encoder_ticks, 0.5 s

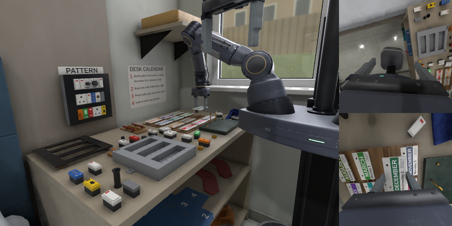R joints 64 43 -61 91 56 56 22, -39 -648 867, 0 -1 -100, -30 95 -1, 57. L joints -42 36 -5 73 -13 84 41, 445 -34 1147, 0 0 -100, 0 -100 0, 110. Torso joints 552. Base. Camera 777 249 1093, -53 -82 -21, -84 54 -3
2775,2534,1351,3088,2686,2680,2298,57,1569,2460,1990,2878,1902,3001,2509,110,552,0,0,2048

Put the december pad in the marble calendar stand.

2618,2373,1284,3375,2649,2538,2214,52,1568,2460,1990,2879,1902,2999,2510,110,553,0,0,2048
